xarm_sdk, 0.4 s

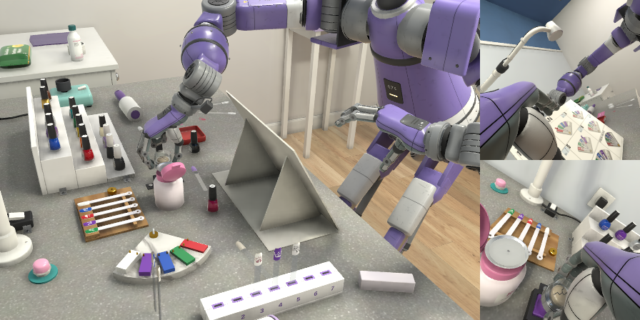R 619 -210 64, 0 1 -100, 90 -43 0, 42, tips 16 18 124, 24 75 125, 6 75 125, -10 42 56. L 385 192 209, 5 -68 -73, -22 70 -68, 96, tips 15 12 123, 21 -106 124, 4 -106 125, -13 -107 122. Base. Camera 1064 688 613, -53 -70 -48, -80 60 1
right.set_servo_cartesian([619.2, -209.8, 64.0, 179.9, -0.4, 64.7])
right.set_gripper_position(374)
right.move_thumb(15.8, 17.7, 124.2)
right.move_index(23.7, 75.3, 125.4)
right.move_middle(6.3, 74.6, 125.4)
right.move_ring(-10.0, 42.1, 55.9)
left.set_servo_cartesian([384.6, 191.5, 209.1, -137.1, -6.5, -168.7])
left.set_gripper_position(850)
left.move_thumb(15.1, 12.0, 123.1)
left.move_index(21.1, -105.7, 124.2)
left.move_middle(4.0, -106.2, 125.3)
left.move_ring(-12.5, -106.9, 121.6)
base.move(0.0, 0.0, 0.0)

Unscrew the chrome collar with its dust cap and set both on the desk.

right.set_servo_cartesian([619.6, -209.2, 64.2, 180.1, -0.1, 14.1])
right.set_gripper_position(411)
right.move_thumb(15.4, 15.9, 124.2)
right.move_index(23.7, 77.7, 125.0)
right.move_middle(6.3, 77.6, 125.4)
right.move_ring(-10.0, 41.1, 60.9)
left.set_servo_cartesian([384.6, 191.7, 209.1, -137.0, -6.5, -168.7])
base.move(0.0, 0.2, 0.0)
